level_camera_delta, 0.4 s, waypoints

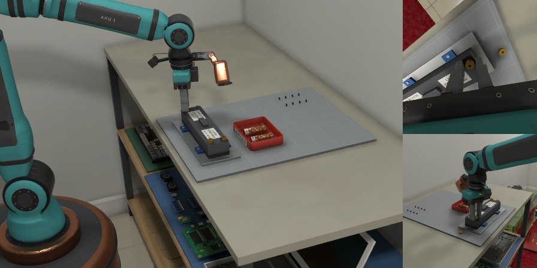R -104 824 1773, 0 100 0, 3 0 100, 22. Camera 898, -3 46 89, 100 7 0

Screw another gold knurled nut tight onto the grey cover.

R500500501501381500500
